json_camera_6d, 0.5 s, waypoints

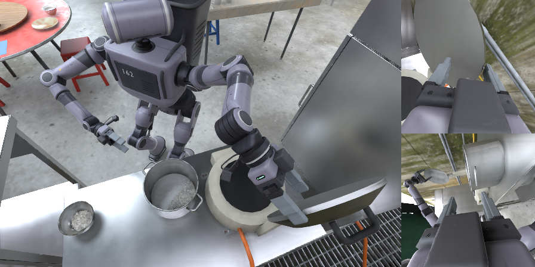R -359 58 924, 83 51 -23, -10 54 84, 61. L 205 142 417, 66 75 5, -44 45 -78, 79. Camera 974, 3 -58 -82
{"right": {"position": [-0.359, 0.058, 0.924], "rotation": [-0.546, 0.674, -0.498, -0.101, 0.538, 0.837], "gripper": 0.061}, "left": {"position": [0.205, 0.142, 0.417], "rotation": [0.606, -0.494, -0.624, -0.440, 0.446, -0.779], "gripper": 0.079}}

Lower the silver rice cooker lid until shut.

{"right": {"position": [-0.359, 0.058, 0.924], "rotation": [-0.546, 0.671, -0.503, -0.103, 0.542, 0.834], "gripper": 0.061}, "left": {"position": [0.188, 0.106, 0.460], "rotation": [0.663, -0.574, -0.480, -0.272, 0.413, -0.869], "gripper": 0.057}}
